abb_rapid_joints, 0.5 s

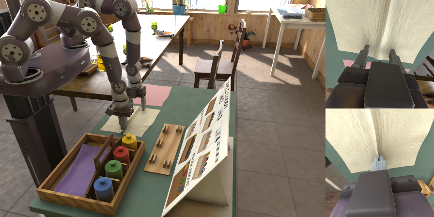R joints -30 42 54 74 3 10 -61, 355 -14 863, 0 1 -100, 100 -4 0, 2. L joints -5 53 30 101 3 -5 -90, 364 164 866, 1 0 -100, -100 3 -1, 60. Torso joints 857. Base. Camera 760 -899 1538, -20 83 -52, 97 22 -2
T_ROB_R: MoveAbsJ [-30.3,42.0,53.9,74.4,3.4,9.5,-60.7], vmax, fine, tool0;
T_ROB_R: g_MoveTo 1.9;
T_ROB_L: MoveAbsJ [-5.0,52.5,30.3,101.4,3.3,-4.6,-90.1], vmax, fine, tool0;
T_ROB_L: g_MoveTo 60.0;
Set_torso [857.4];
Set_base [0.0,0.0,0.0];

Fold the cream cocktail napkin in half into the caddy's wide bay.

T_ROB_R: MoveAbsJ [-30.2,42.4,53.9,74.1,3.5,9.3,-60.9], vmax, fine, tool0;
T_ROB_R: g_MoveTo 0.0;
T_ROB_L: MoveAbsJ [-5.2,53.2,30.4,100.8,3.3,-4.8,-90.0], vmax, fine, tool0;
